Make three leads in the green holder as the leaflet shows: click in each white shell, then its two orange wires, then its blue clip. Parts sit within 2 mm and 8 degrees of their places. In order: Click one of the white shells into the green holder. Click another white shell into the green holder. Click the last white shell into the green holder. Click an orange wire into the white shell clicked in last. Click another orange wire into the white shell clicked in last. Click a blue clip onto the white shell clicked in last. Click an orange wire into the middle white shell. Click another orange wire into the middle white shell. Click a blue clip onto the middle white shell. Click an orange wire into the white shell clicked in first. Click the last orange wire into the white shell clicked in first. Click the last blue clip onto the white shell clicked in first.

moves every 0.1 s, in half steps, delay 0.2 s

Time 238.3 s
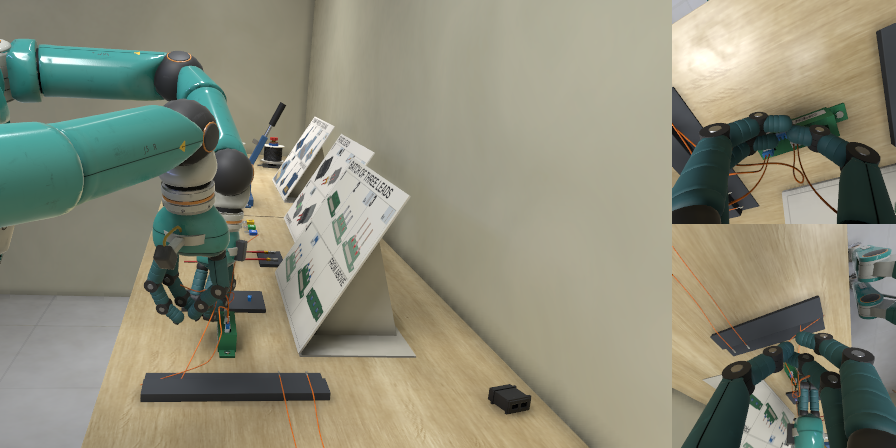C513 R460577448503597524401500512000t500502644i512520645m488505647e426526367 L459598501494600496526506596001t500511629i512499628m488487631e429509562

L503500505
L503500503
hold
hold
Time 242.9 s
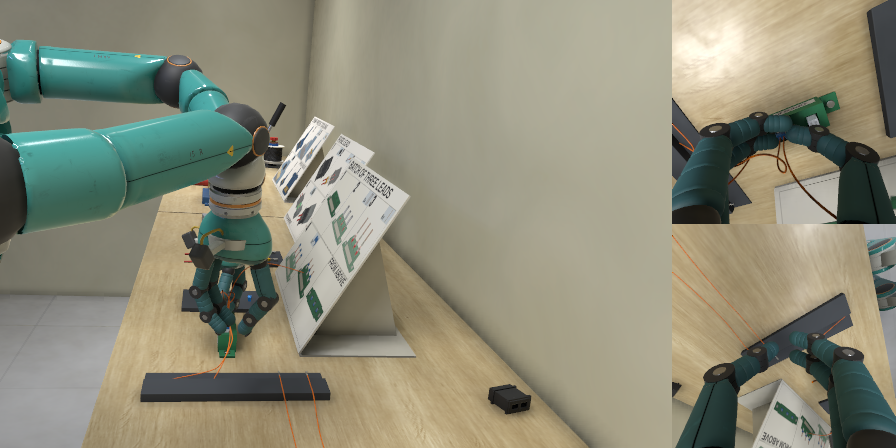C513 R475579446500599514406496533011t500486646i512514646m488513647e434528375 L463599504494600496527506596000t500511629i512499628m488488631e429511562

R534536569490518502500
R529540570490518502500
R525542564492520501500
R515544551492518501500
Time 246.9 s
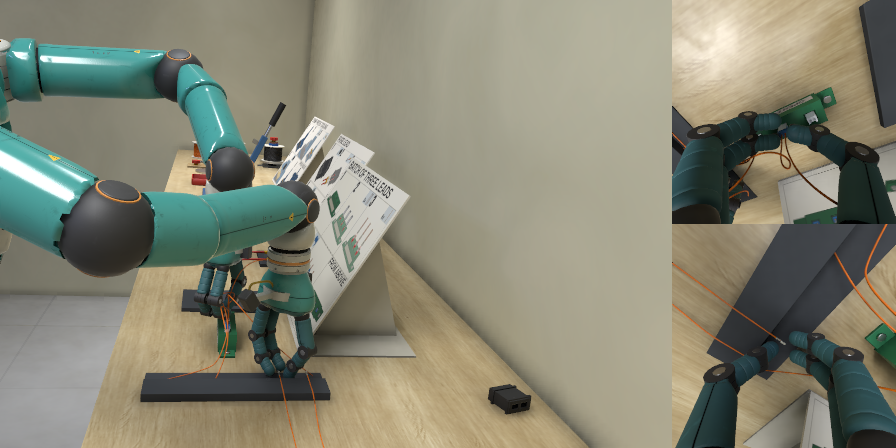C513 R488605472500600500420500560011t500486646i512514646m488513647e446542410 L463598504500600500532500595005t500511630i512489631m488489630e429508562

L500518500t500501501e502510494
R501502498 L500518500502500501500e503512497
Lt500501502m500500503
Lt500500501i500502499m500499502
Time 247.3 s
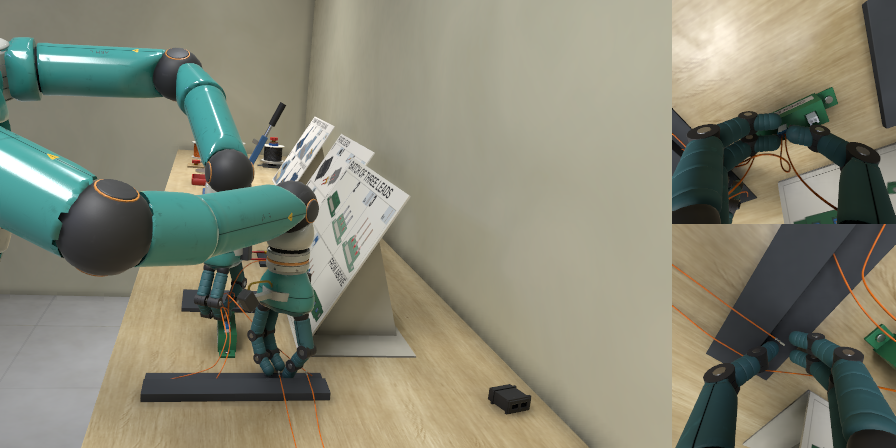C513 R487605472500600500420500560011t500486646i512514646m488513647e446542410 L463599503501600499532500595004t500511628i512489631m488489629e429507561

L499516502t500497500i500504498m500501501
Lt500495498i500506496m500503499
Rt500504500i500497500m500496500 Lt500494498i500505497m500504500
Rt500505500i500496500m500495500 L500510500t500497499i500501499m500502500
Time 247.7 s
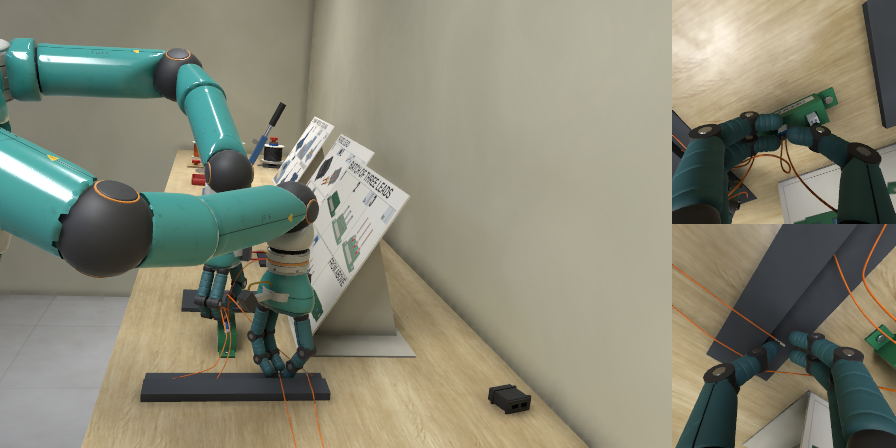C513 R487605472500600500420500560011t500486646i512514646m488513647e446543410 L463599503501600500532500595004t500511627i512491630m488490628e429508561

Rt500505500i500496500m500494500 L498506499t500503502i500493502m500497502
Rt500505500i500495500m500494500 L496498499t500508503i500488503m500494503
Rt500505500i500495500m500494500 L491488498500500500500t500509503i500489502m500492503
Rt500505500i500495500m500494500 L480482496t500508502
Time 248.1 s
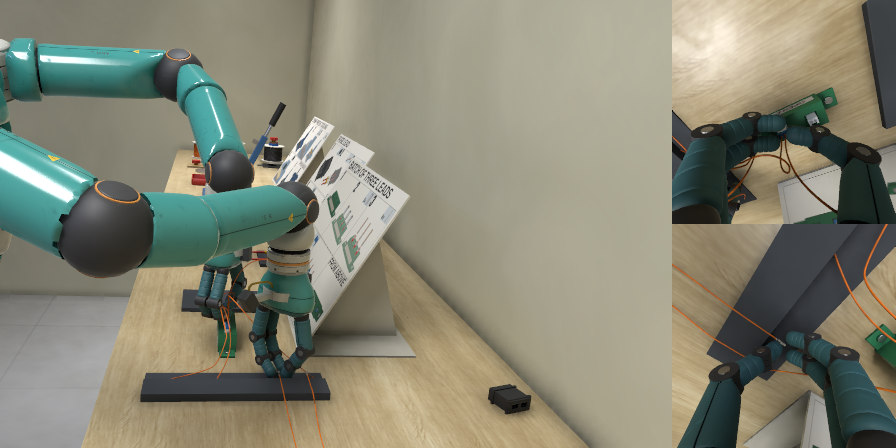C513 R487605472500600500420500560002t500490646i512510646m488509647e446543409 L463599504500600500532500595004t500511627i512492629m488489628e429508561

Rt500505500i500495500m500494500 L471478495498498499500t500503501m500497501
R500496500t500502499i500499499m500498499 L468476495491494495500t500501500
R499490502t500506497i500495498m500495497 L470470496482488491500
R496476502502504501500t500510495i500492497m500492496 L476460498473480486500
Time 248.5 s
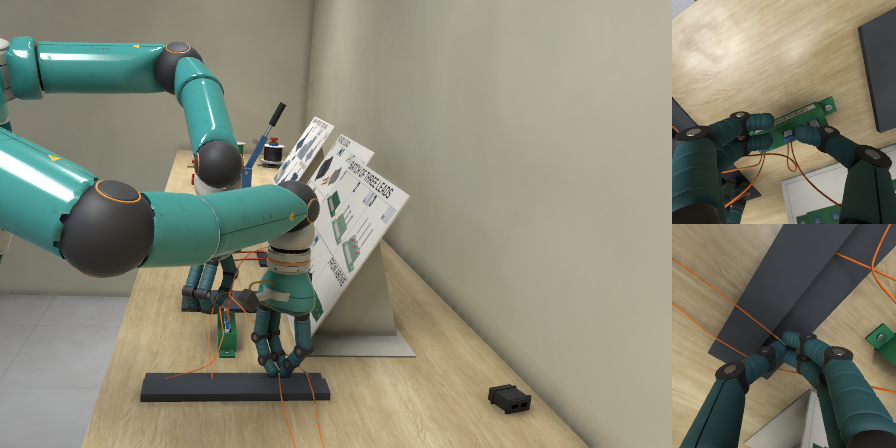C513 R488605472500600500420500560000t500494646i512507647m488504648e446542409 L459596503501600500532500595020t500520630i512483630m488482631e428505563

R491462505503508503500t500511495i500491497m500491496 L480454499464474484500t500499500e466472573
R480450515509524508500e504482488 L483452499459472484500
R467444525516540513500e501486486 L483452499457472486500
R458436533520552519500 L484452500454472486500
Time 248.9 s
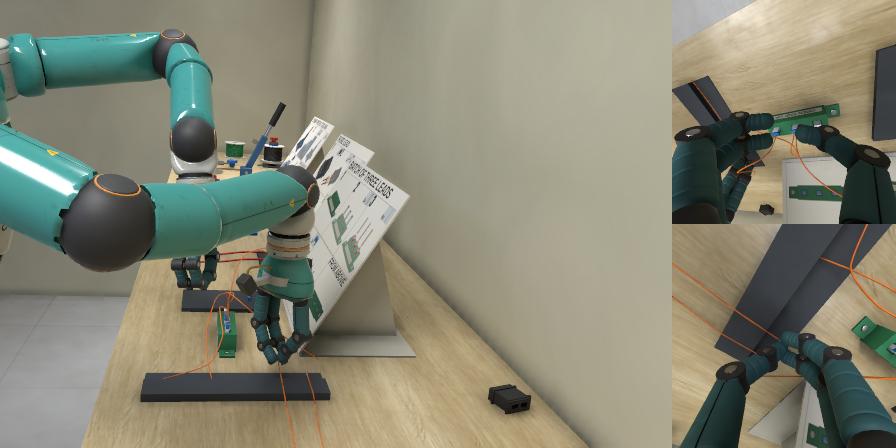C513 R486599473499600502424498564000t500496645i512505647m488502647e447541408 L453586502515597478517519597020t500519630i512482630m488482631e423499576

R450436537521558525500 L484454500453472488500
R447440537520562529500 L483454499454474491500
R450444537519562531500 L483452499452476492500
R450452537518560535500 L484454497449478493500
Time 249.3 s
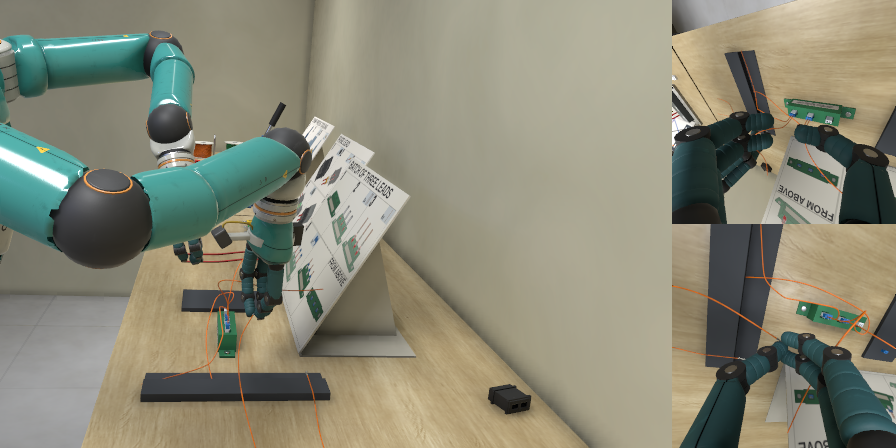C513 R476585480488598518456478587000t500496645i512505647m488502647e447539405 L450575501531582453500550587020t500519630i512482630m488482631e412500593

R450456537515558538500 L487456497448480494500
R451462535513556538500 L492466494447482496500
R456464532511550537500 L500480487447484498500
R467474525508538532500 L508496478447486498500
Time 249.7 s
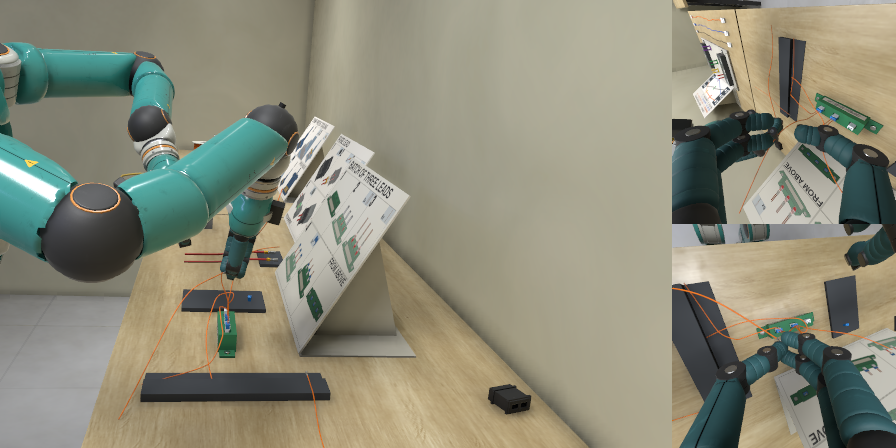C513 R466575488478591535500464593000t500496645i512505647m488502647e445542403 L447565500543562434492575566020t500519630i512482630m488482631e400510607

R479484516505524522500 L516508474450488498500
R491492508 L514512480462492500500
L510508488476494501500
R500500500500500500500 L506504492487496500500
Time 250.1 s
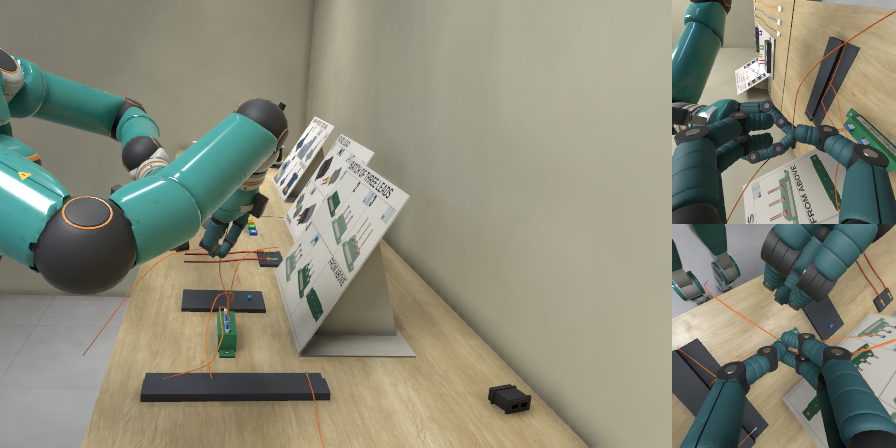C513 R458569493470583547536463586000t500496645i512505647m488502647e444545403 L449563495551531420488595529020t500519630i512482630m488482631e390535610

hold
hold
hold
hold
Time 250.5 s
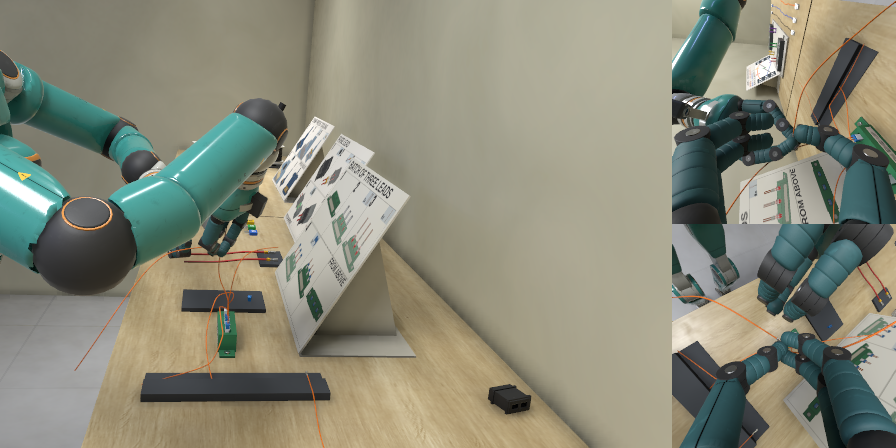C513 R458568494470583548536463586000t500496645i512505647m488502647e444545403 L450563494553525419487597521020t500519630i512482630m488482631e387545608

hold
hold
hold
hold
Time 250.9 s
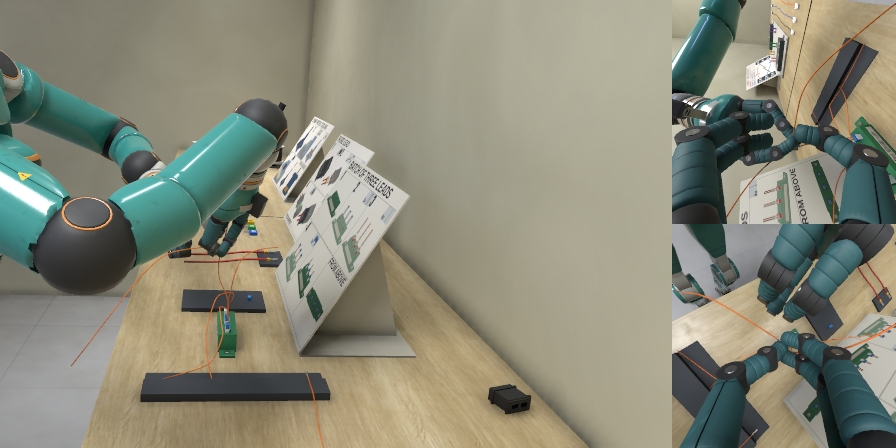C513 R458569494470583548536463586000t500496645i512505647m488502647e444545403 L450563494553525419487597521020t500519630i512482630m488482631e387545608

hold
hold
hold
hold
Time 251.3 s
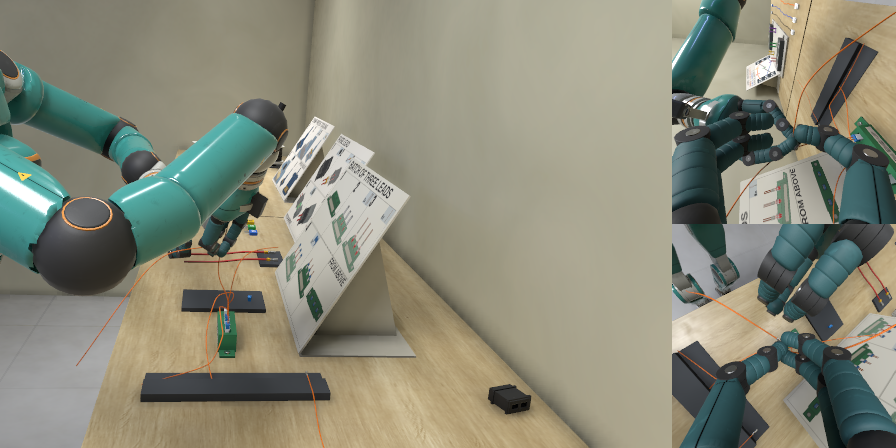C513 R458569494470583548536463586000t500496645i512505647m488502647e444545403 L450563494553525419487597521020t500519630i512482630m488482631e387545608

hold
hold
hold
hold
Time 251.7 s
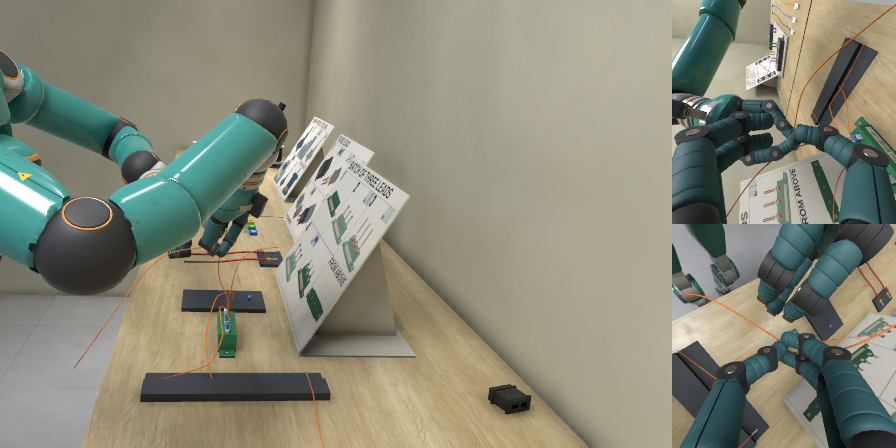C513 R458569494470583548536463586000t500496645i512505647m488502647e444545403 L450563494553525419487597521020t500519630i512482630m488482631e387545608

hold
hold
hold
hold
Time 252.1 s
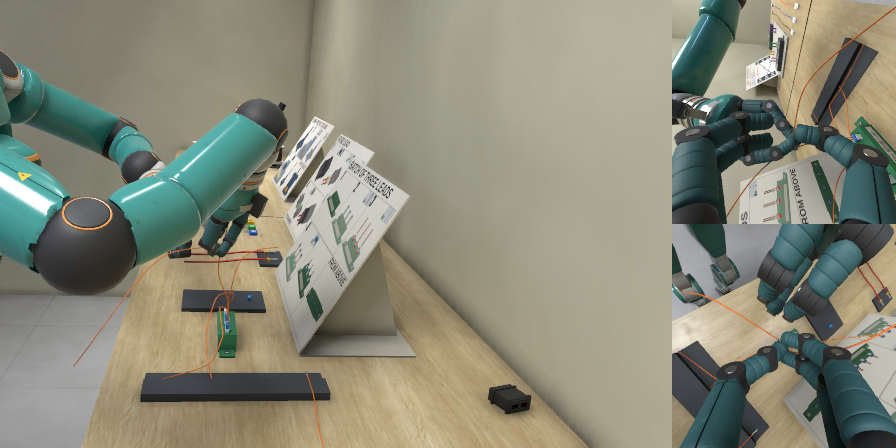C513 R458569494470583548536463586000t500496645i512505647m488502647e444545403 L450563494553525419487597521020t500519630i512482630m488482631e387545608

hold
hold
hold
Lt500499500m500501500
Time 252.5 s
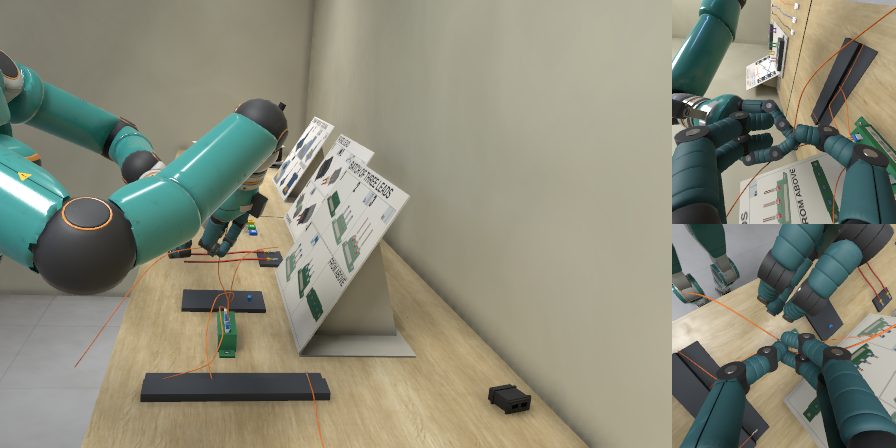C513 R458569494470583548536463586000t500496645i512505647m488502647e444545403 L450563494553525419487597521020t500519630i512482630m488482631e387545608

L501506498503500497500
L503512497503498493500t500497499i500502500m500503499
L503516493505496491500t500500499i500500501m500501500
L505516491505496491500t500498499i500502500m500502499
L509512489503498493500t500498500i500503500m500503500
L510508488t500499500i500501499m500501499
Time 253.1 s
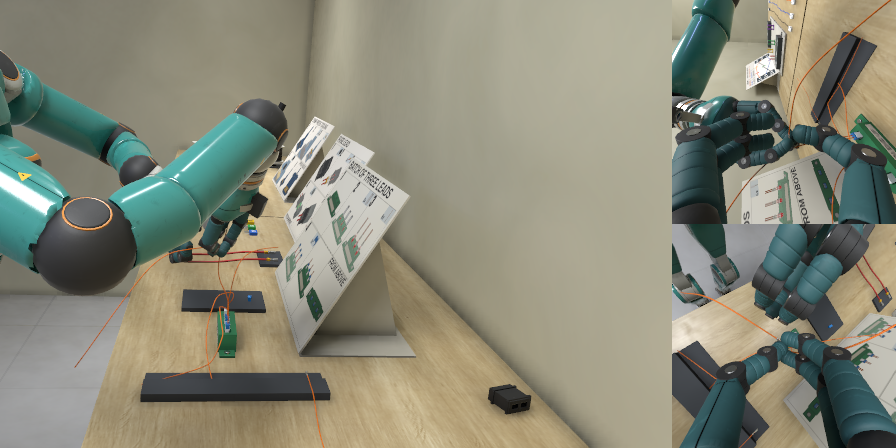C513 R458569494470583548536463586000t500496645i512505647m488502647e444545403 L450566493555524420491597523016t500517629i512483630m488484630e387549607

L507504488t500498499i500502499m500503499
L505502491t500501500i500501500m500501500
Lt500499500i500502500m500501500
Lt500499501i500501501m500500501
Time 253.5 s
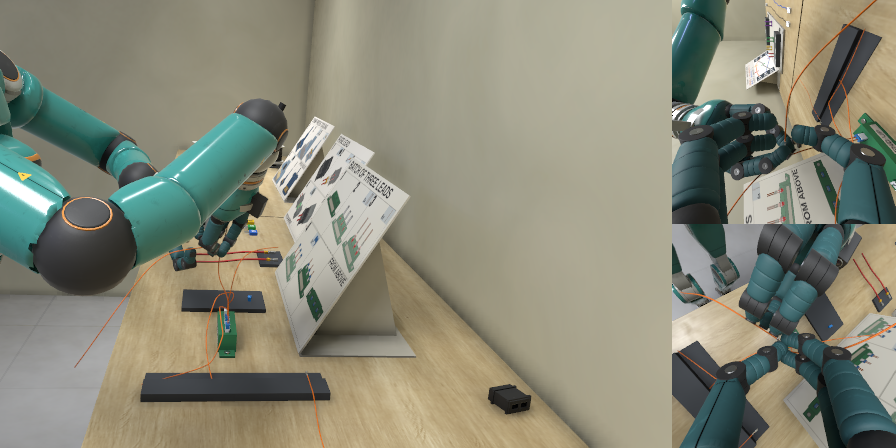C513 R458569494470583548536463586000t500496645i512505647m488502647e444545403 L452568491557524421494597525013t500516629i512485630m488485630e388552604

L500500500t500499500i500501500m500501500
Lt500501501i500500501m500499501
Lt500497500i500504500m500504500
Lt500496500i500505500m500505500
Lt500495500i500505500m500505500
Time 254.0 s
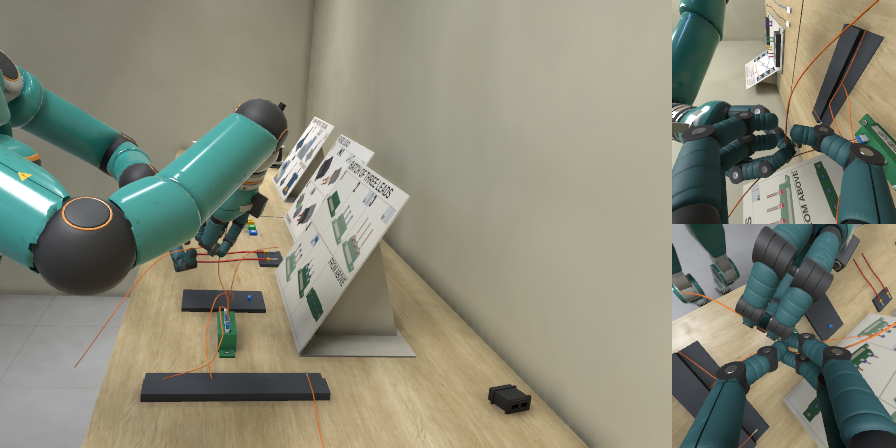C513 R458569494470583548536463586000t500496645i512505647m488502647e444545403 L453568490557524421494597525012t500515629i512486631m488486630e388553604

Lt500496500i500505500m500505500
Lt500497500i500505500m500505500
Lt500497500i500505500m500505500
Lt500496500i500503500
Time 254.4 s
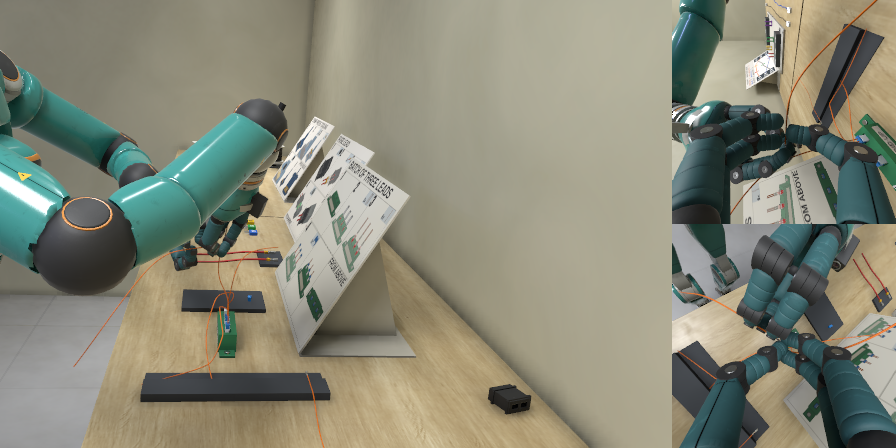C513 R458569494470583548536463586000t500496645i512505647m488502647e444545403 L453568490557524421494597525002t500510629i512491631m488491630e388553604

Lt500496500i500505500m500505500
Lt500500499i500501500m500501500
Lt500498498i500504498m500503498
Lt500496497i500504497m500504498
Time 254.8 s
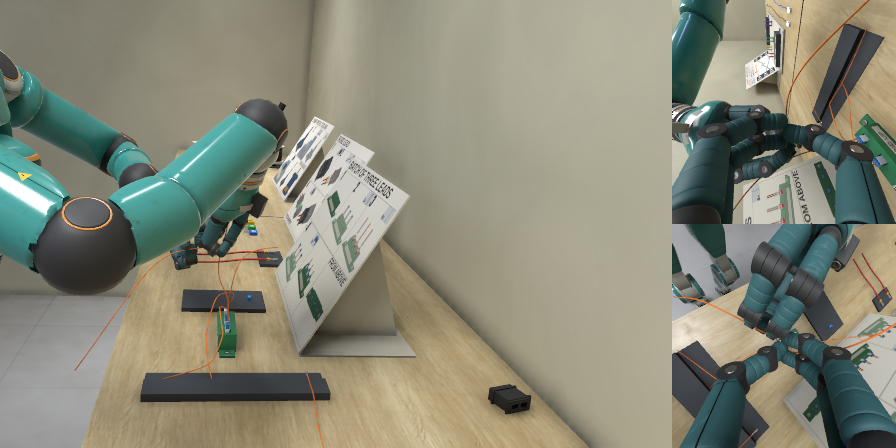C513 R458569494470583548536463586000t500496645i512505647m488502647e444545403 L453568490557524421494597525000t500507630i512495631m488496631e388553604

hold
hold
L499500502
L497500503m500503498
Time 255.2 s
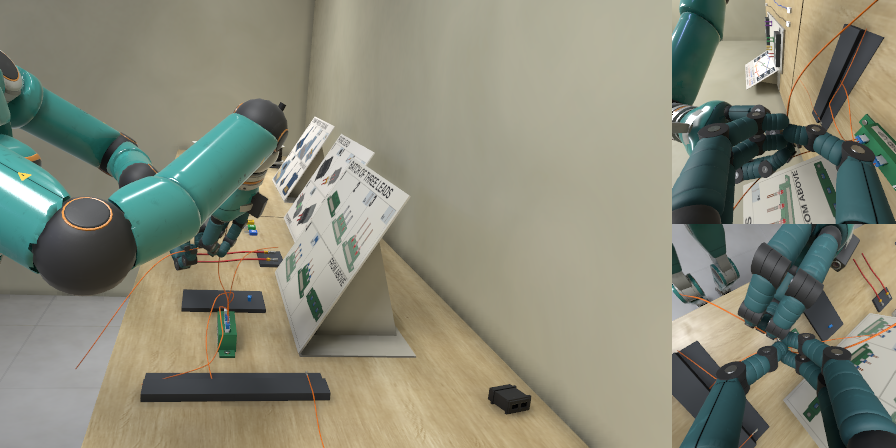C513 R458569494470583548536463586000t500496645i512505647m488502647e444545403 L453568490557524421494597525000t500508630i512496631m488496631e388553604

hold
hold
hold
Rt500509496i500493497m500493497
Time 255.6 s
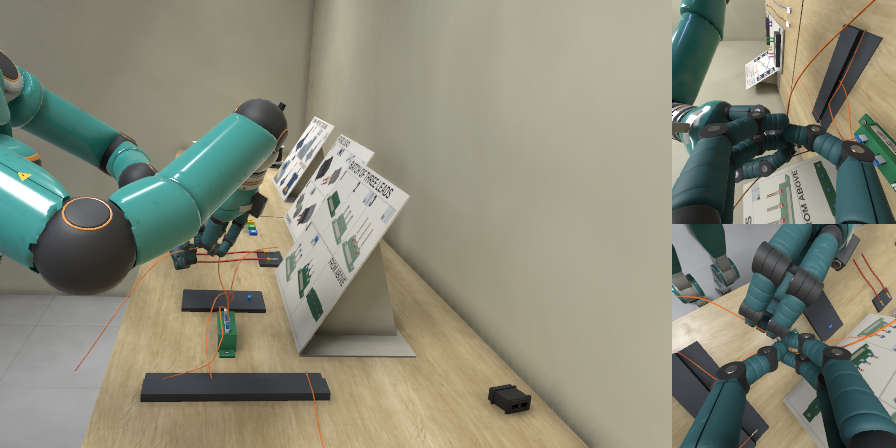C513 R458569494470583548536463586000t500496645i512505647m488502647e444545403 L452568490557524421494597525000t500508630i512496631m488496631e388553604

Rt500504497i500497497m500498498
Rt500495499i500504499m500506499
Rt500490500i500508500m500511500
Rt500490500i500508500
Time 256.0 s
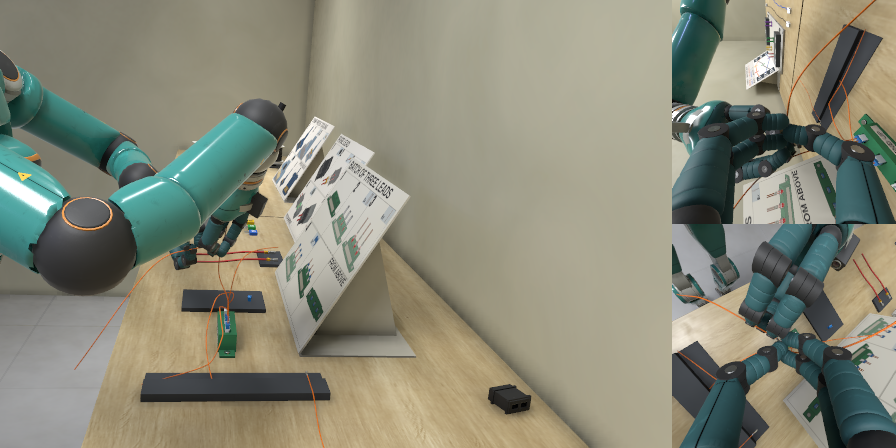C513 R458569494470583548536463586000t500496645i512506647m488502647e444545403 L452568490557524421494597525000t500508630i512496631m488496631e388552604

Rt500492501i500507500
Rt500497500i500503500
Ri500501500
Ri500499500
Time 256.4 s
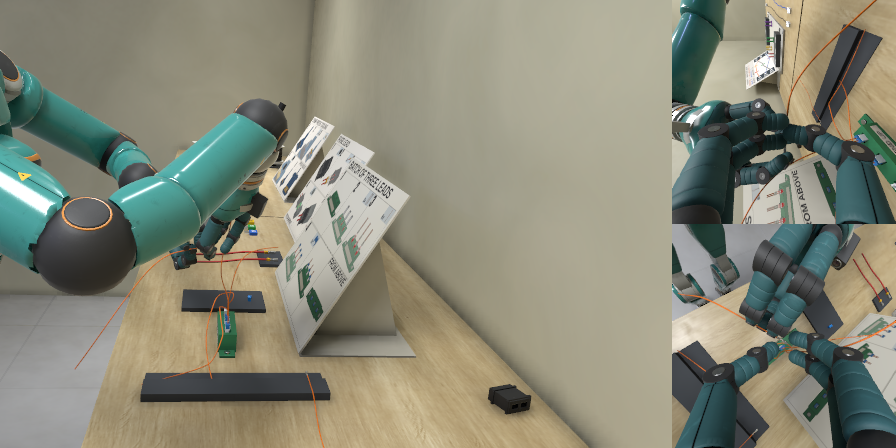C513 R458569494470583548536463586010t500486645i512513646m488512647e444545403 L452568491557524421494597525000t500508630i512496631m488496631e388552604

R503496500
R507492498
R512486494501498498500
R519484487499496494500
